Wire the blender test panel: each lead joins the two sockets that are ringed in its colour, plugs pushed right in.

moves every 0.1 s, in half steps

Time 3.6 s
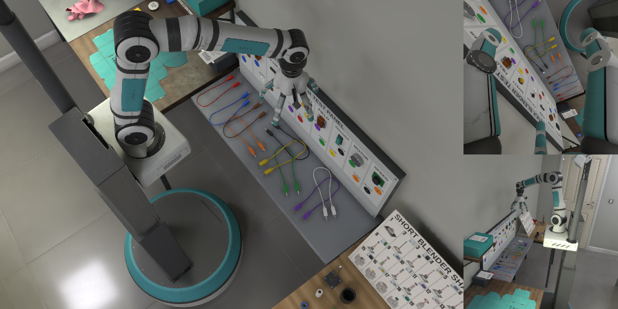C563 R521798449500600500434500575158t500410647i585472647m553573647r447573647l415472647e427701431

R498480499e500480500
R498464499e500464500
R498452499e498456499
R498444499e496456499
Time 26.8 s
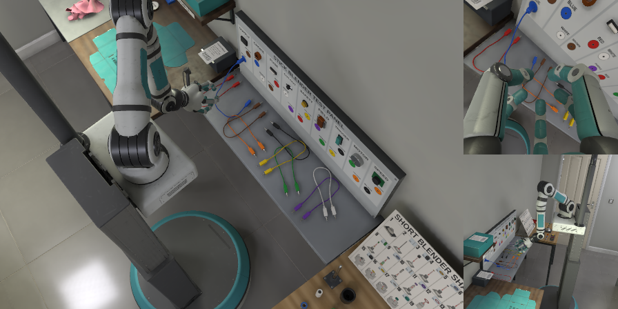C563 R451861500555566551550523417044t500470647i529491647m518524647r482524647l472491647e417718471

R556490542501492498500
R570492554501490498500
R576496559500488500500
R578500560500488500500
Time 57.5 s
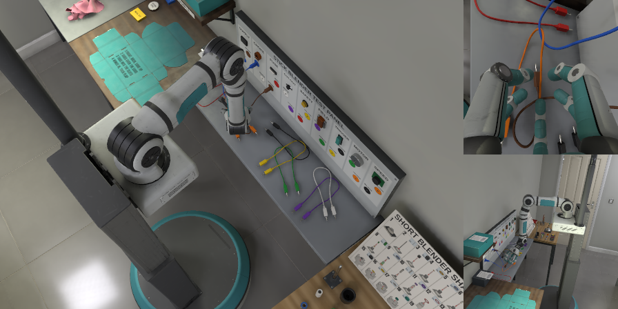C563 R475907508497573568596521482043t500470647i529491647m517524646r482524647l472490646e473759460

R507498501502468501500
R507498501500466500500
R507496501500466500500
R506496502500466500500
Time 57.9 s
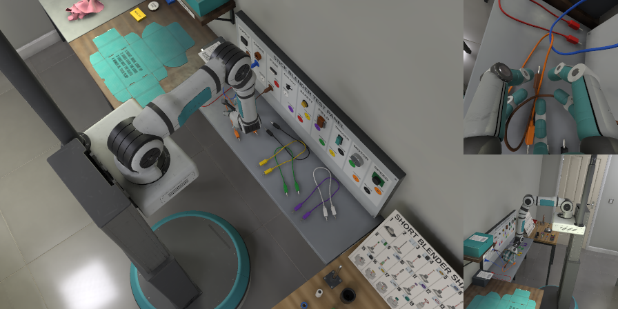C563 R476907508478573565597521509043t500470647i529491647m517524646r483524647l472490646e477760456

R506498502500468500500
R506498502500470500500
R507498501500472500500
R504498501500478500500
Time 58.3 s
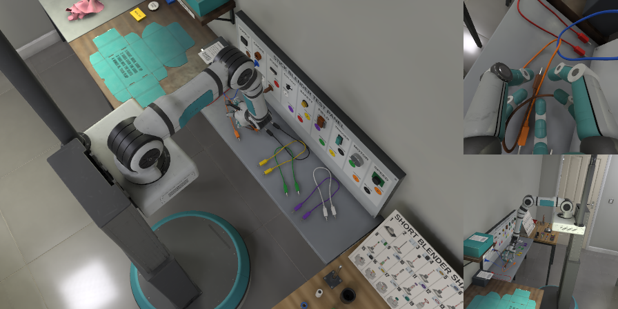C563 R477907509465573558593521530043t500470647i529491647m517524646r483524647l472490646e479762454

R503498500500484500500
hold
hold
R498498499500498500500
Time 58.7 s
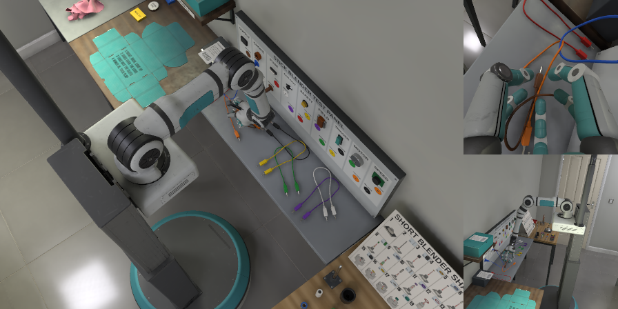C563 R477907509462573556591521535043t500470647i529491647m517524646r483524647l472490646e480763454

hold
hold
R498504506500494500500
R496512515500488500500
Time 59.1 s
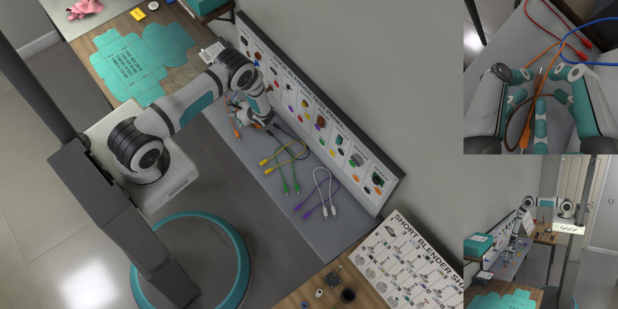C563 R477907510460573555591521537043t500470647i529491647m517524646r483524647l472490646e479764454

R493518523502482501500
R492522528502480501500
R495524522500484500500
R494522513500490500500
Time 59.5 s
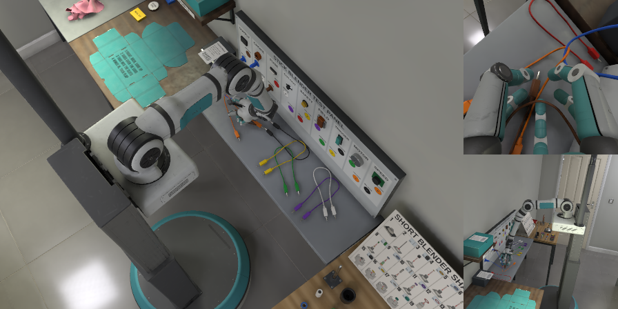C563 R475913516453573549584521549043t500470647i529491647m517524646r483524647l472490646e477772456

R495518506
R497514500
hold
Rr499501500
Rl499501501
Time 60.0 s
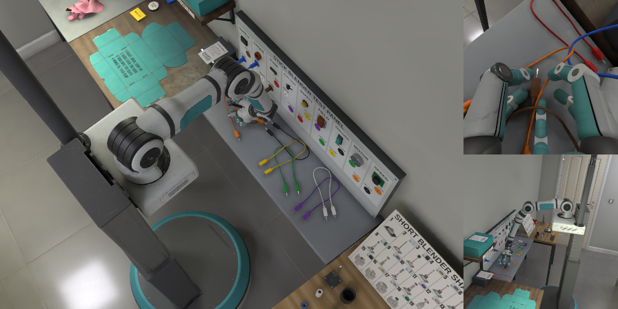C563 R475915516452573549584521550043t500470647i529491647m517524646r484523646l473490646e476776456

Rr498502500l498501501
Rr497502500
R500492497
R500486497l497501501
R502478494l499500500
R505472488r500499500
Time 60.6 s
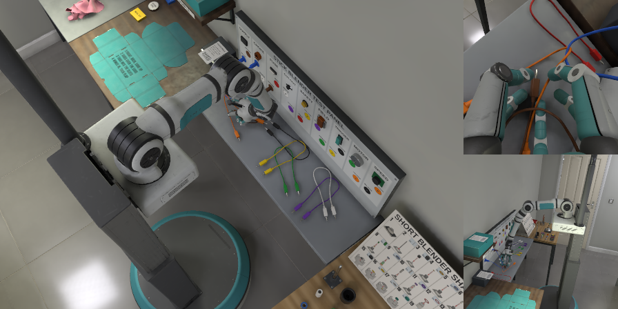C563 R475914516452573549584521550044t500470647i529491647m517524646r481525646l471491647e476774456

R507470482r501499500
R510472479500498500500
R510478479
R507486482
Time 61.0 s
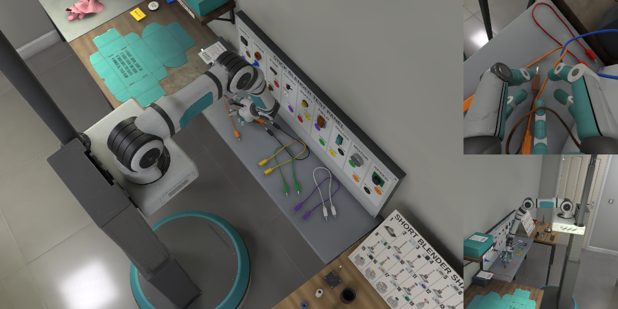C563 R477908512452573549584521551044t500470647i529491647m517524646r482524646l471491647e479768455

R505492488
hold
hold
hold
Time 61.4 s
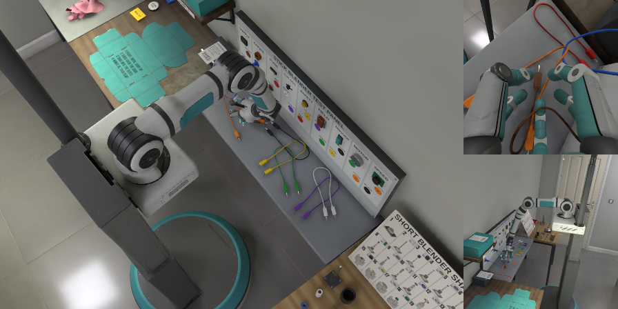C563 R477907511452573549584521551044t500470647i529491647m517524646r482524646l471491647e479767454

R495504506500498500500
R490510515500496500500
R485518521500494500500
R485520524501494498500
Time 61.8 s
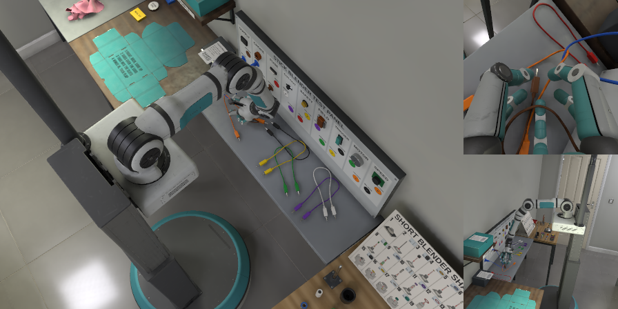C563 R475910515450573547582521553044t500470647i529491647m517524646r482524646l471491647e477770456

R486524520501496498500
R490522512500498500500
R495518503
R497512500
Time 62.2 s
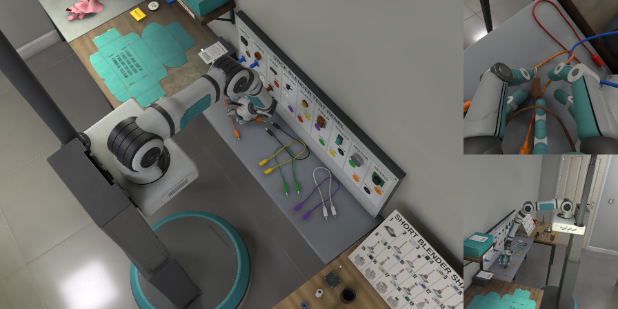C563 R473915518450573546581521555042t500470647i529491647m517524646r484523646l471491647e475776457

hold
Rr498502502
R497502497r497503502
Rr496503502
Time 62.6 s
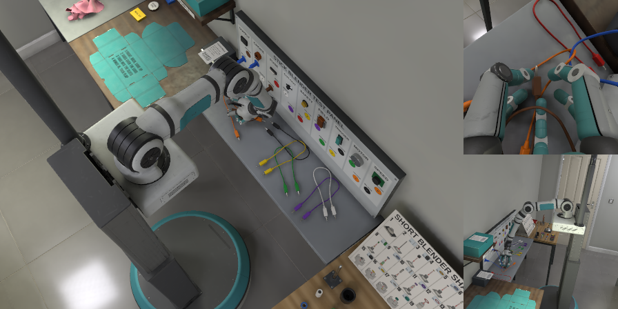C563 R473915518450574546581521554041t500470647i529491647m517524646r485522645l472491646e475777457

R497500497r496504502
R497494497r495504503
R497488497
R501480493r495504502
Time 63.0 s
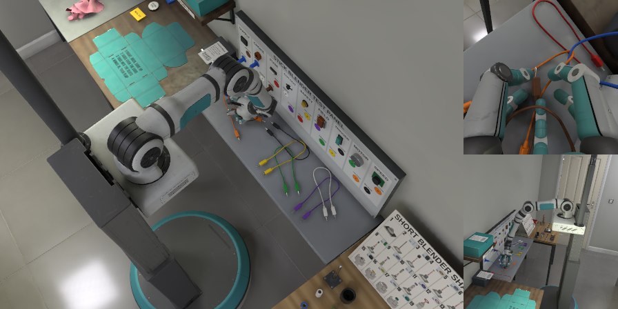C563 R473914518450573546581521554043t500470647i529491647m517524646r483524647l471491647e475776457

R505474488r496503501
R507472482r499501500
R510474479502498501500r502498499
R511480478
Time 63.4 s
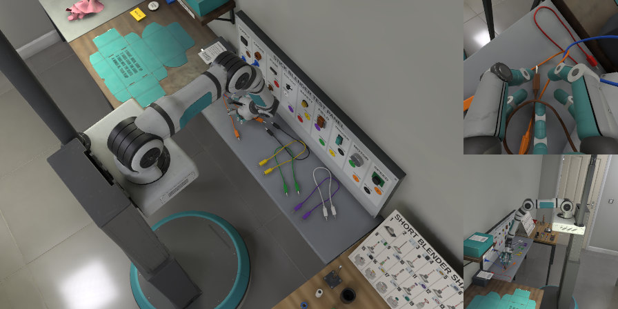C563 R475908514449573546581521555045t500470647i529491647m517524646r481526647l471491647e477770456

R508486481
R503492490
hold
R500498497
hold
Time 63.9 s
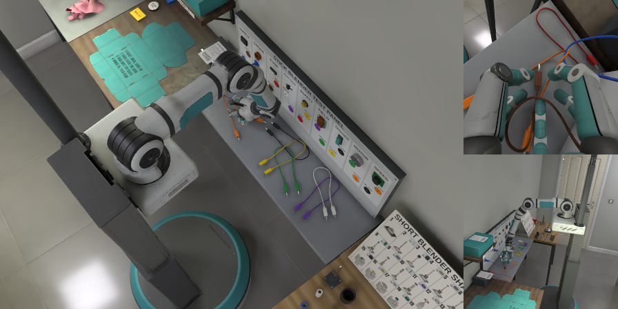C563 R476907513449573546580521555044t500470647i529491647m517524646r482524647l471491647e478768455

hold
hold
R495502506500502500500t500498500i502499500m502502500r499501500l498499500
R488508514
R482514521501502498500
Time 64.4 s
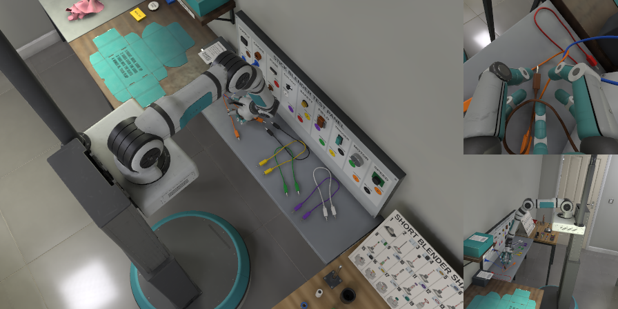C563 R474909515450573546581521555047t500468647i530490647m519526646r481525647l470490647e477769456

R481518526501504498500
R483522520
R487522512
R492518506
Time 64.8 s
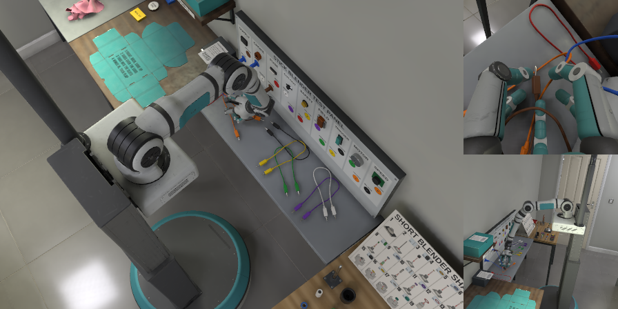C563 R471914519451573547582521553047t500468647i531490647m519526646r481525647l469490647e474774458

R497512503
Rr499502500
R498504496
Rr497504501
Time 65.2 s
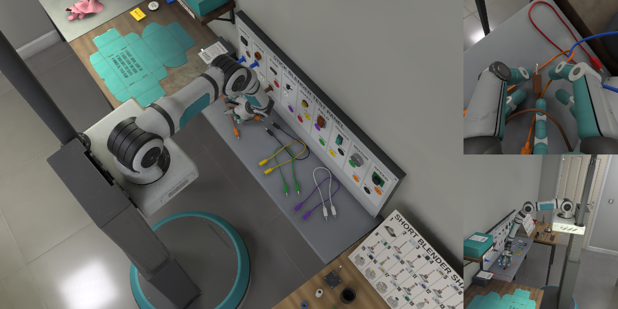C563 R471915520451573548582520553045t500468647i531490647m519526646r484523645l470490646e473776458

R497502497r496505502
R497500497t500502500i498501500m499499500r497503502l501501500
R497494497t500503499i496502499m498497499r499500501l503501499
R498488496t500510496i487504494m492489495r505492496l512504495
R501480493t500516493i478507489m487482490r511483491l521507490
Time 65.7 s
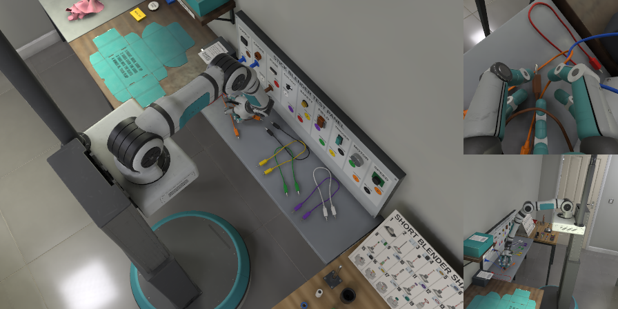C563 R471914520451573547582520553039t500472646i526492645m517523645r484522645l474491645e473775458

R505474488t500498501i502499501m501502501r498502501l498499501
R509472484
R508476478499500502500r492511506l488496506
R507480480
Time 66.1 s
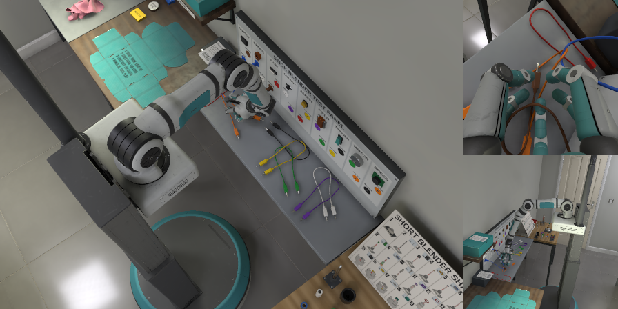C563 R472909517451573547582521553040t500471646i526491646m516523646r484523646l474491646e475769457

R504486483
R503492490
R502496494
hold
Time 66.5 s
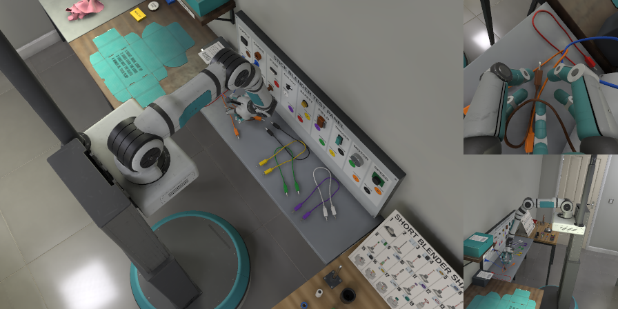C563 R473907515451573547582521553044t500470647i528491646m517524646r482524647l472491647e477767457

hold
R493504505500498500500
R487510515500496500500
R481516523500496500500
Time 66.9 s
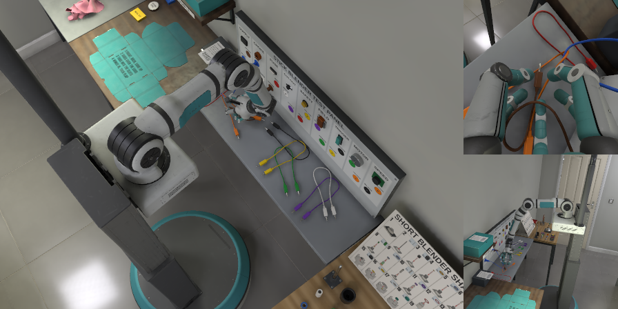C563 R472909516450573546581522554044t500470647i528491646m517524646r482524647l472491647e475769457

R478518526500496500500
R480522520500496500500
R488522514
R492518506
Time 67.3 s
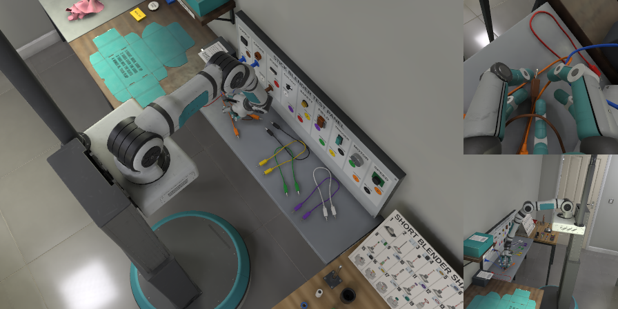C563 R468914521449573545580522556043t500470647i528491646m517524646r483524646l472491647e472775460

R496512502
R498506499
hold
Rl499500500
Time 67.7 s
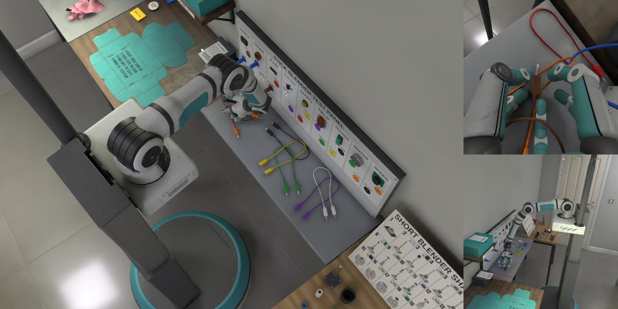C563 R468915522449573545580522556043t500470647i528491646m517524646r484523646l473490646e471777460

hold
Rr498501501l498500500
R500494497
R500486497l498501501
R502476494r498502501
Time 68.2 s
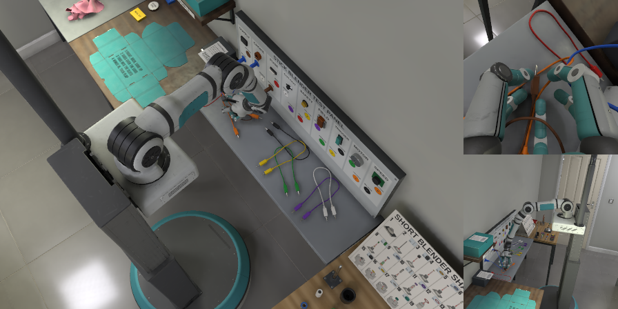C563 R468914522449573545580522556044t500470647i528491646m517524646r482524647l471491647e471776460

R505470488503498500500r499501500l500500501
R510470482l501500500
R512474479r501499499
R510480479r501499500
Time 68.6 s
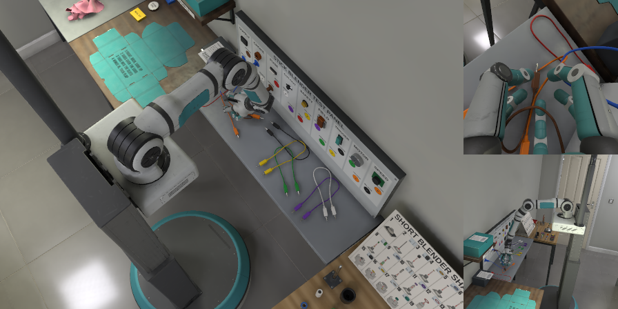C563 R470908518449573545580521557044t500470647i528491646m517524646r482524646l471491647e474770459

R507486482
hold
R501496496
R500498497
hold
R498498499
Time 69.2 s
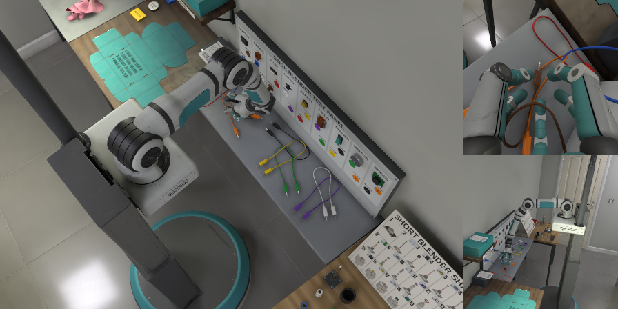C563 R470907517449573545580521557043t500470647i528491646m517524646r482524647l471491647e475768458

R493504505
R487510512
R482516519
R479520522
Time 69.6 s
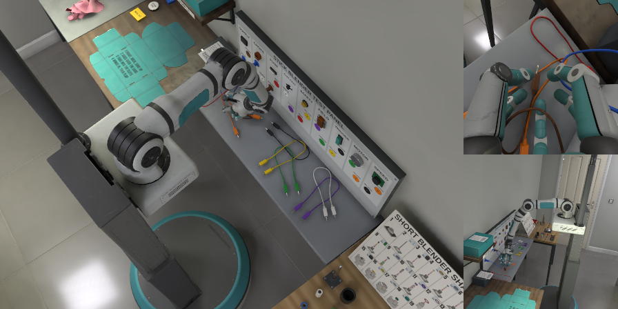C563 R469909519448573545580521557043t500470647i528491646m517524646r482524647l471491647e473771460

R480524517
R487522512500500500500
R493518505
R496512502
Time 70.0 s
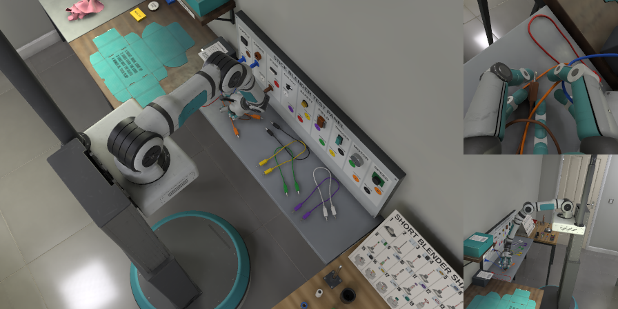C563 R465915523448573545579521557043t500470647i528491646m517524646r482524647l471491647e470776461

R498506499
hold
Rr499501500
Rr498501500l498501500
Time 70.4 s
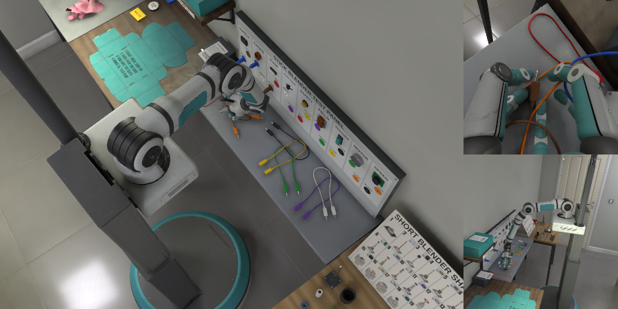C563 R465915523448573545579521557043t500470647i528491646m517524646r484523646l473490646e470777461

Rt500502500i499500500m500500501r500499500l500501500
R498504499500496500500t500505500i496501500m498497500r502496500l504502500
R498506499500492500500t500508500i493503500m496494500r504493501l507503501
R498504499t500505500i490503500m494491500r504493501l508504501
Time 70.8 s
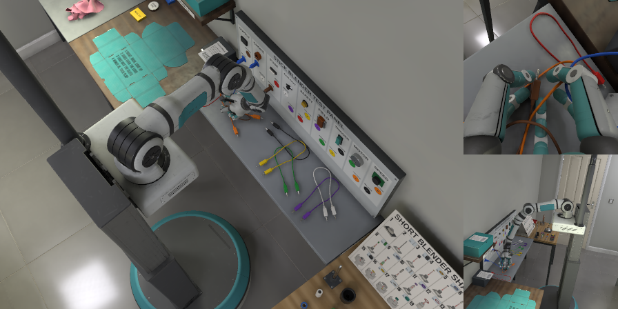C563 R465916523447573543578521559035t500475647i525492646m516522646r486520646l477491646e470779461

R498502499t500505500i496502500m497496500r502497501l503503501
R500500500t500505500i495502500m497496500r498501500l498501500
Rt500503499i496501498m497496498r502495498l504504498
Rt500510495i484505492m490487492r509485492l516508492
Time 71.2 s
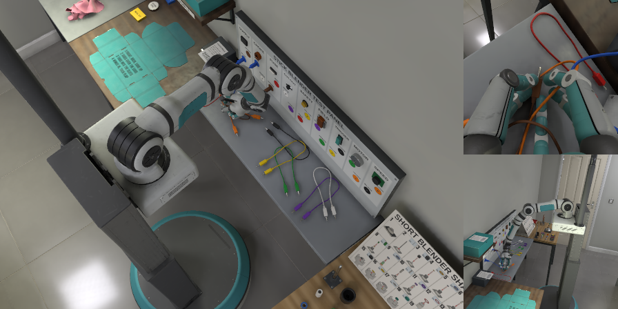C563 R465916523447573543577521560025t500480647i519494647m512517647r489518647l481491647e469779461

Rt500518489i474508483m484478483r516475482l528512482
Rt500520487i473509480m483477480r517472477l530514477
Rt500513492i484506488m490485488r511477483l521513483
Rt500506497i492504495m494492495r506483490l515511490
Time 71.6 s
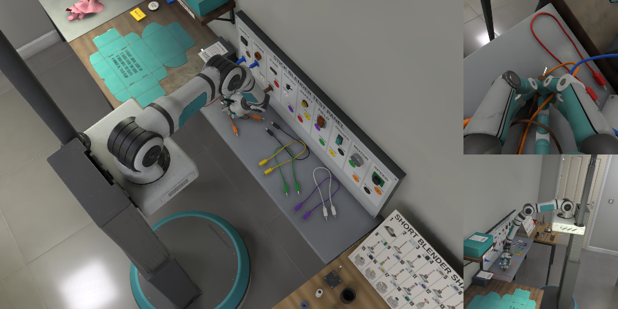C563 R465917523447573543577521560007t500488642i506497640m505507641r496514644l489491644e469779461

Rt500503498i496502498m497495497r504487493l511509493
Rt500503499i497502499m497496498r504488494l510507494
Rt500499500i502500500m501500500r501493496l504505496
R500496497t500490502i513497503m507509503r494503500l493501500
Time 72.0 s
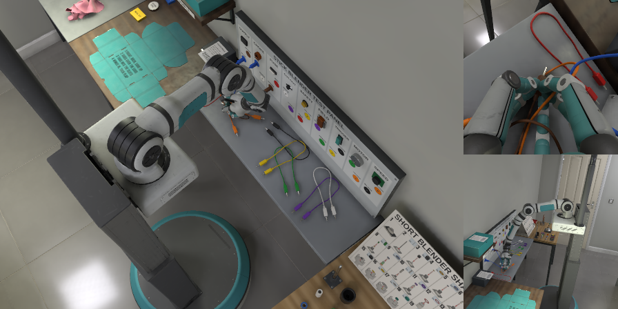C563 R465917523447573543577521560010t500486644i508496642m506508642r495515645l488491645e469779461

Rt500484503i520495505m511515505r489510502l485498502
Rm510515504r488510502l484498502
Rr489508502l485500502
Rr493505501l491501501
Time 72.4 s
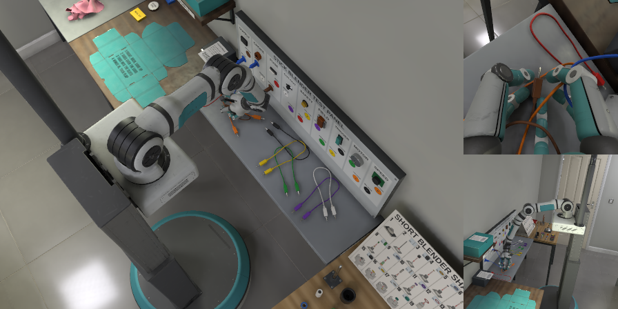C563 R465916524447573543577521560039t500471646i526492646m516523646r486522645l476490645e470779461

Rt500499500i502499500r493504501l492501501
Rr494504502l493501502
Rr493504502l492501502
R500500497r493505503l492501503
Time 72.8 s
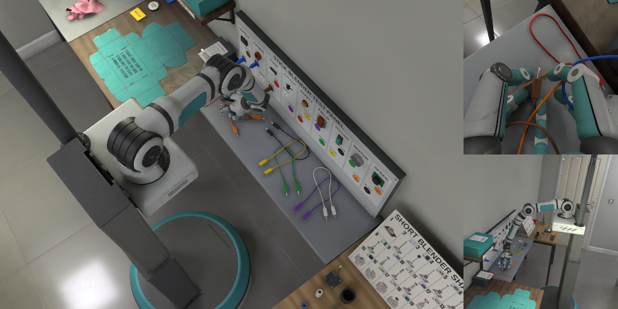C563 R465916524447573543577521560042t500470646i528491646m517524646r484523645l474490645e469779461

R500498497r493505503
R500496494r493505503l492502503
R500494494l492502503
R500490494
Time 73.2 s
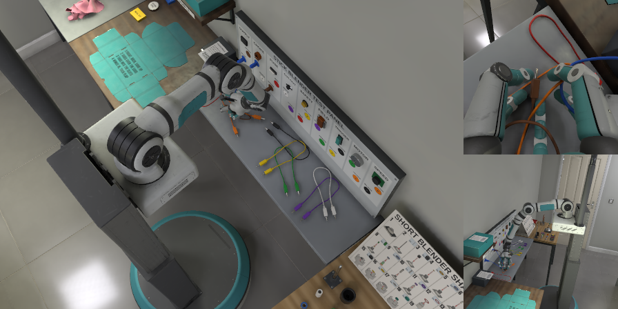C563 R465914524447573543577521560045t500470646i528491646m517524646r480526647l469492647e470778461

R503482490
R507474485r499501501l497500501
R510470482r503498499l504499499
R511472481r505497499l506499498
